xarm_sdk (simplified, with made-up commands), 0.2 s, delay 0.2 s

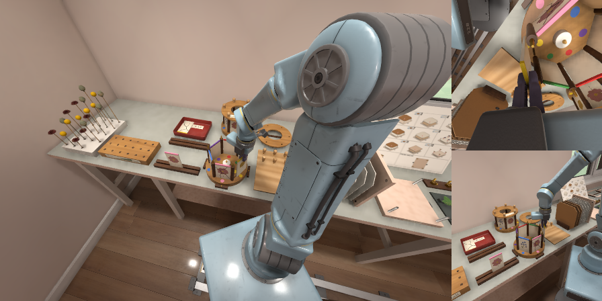R 368 -28 964, 0 0 -100, 87 48 0, 4. Base. Head -18 49. Camera 15 161 1457, 63 -20 -75, -31 -95 0
arm.set_servo_cartesian([367.8, -27.7, 964.2, -180.0, 0.2, 119.0])
arm.set_gripper_position(45)
base.move(0.0, 0.0, 0.0)
head.move(-17.8, 48.7)

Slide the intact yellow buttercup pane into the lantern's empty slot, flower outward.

arm.set_servo_cartesian([369.3, -27.9, 959.6, -180.1, 0.3, 118.9])
arm.set_gripper_position(0)
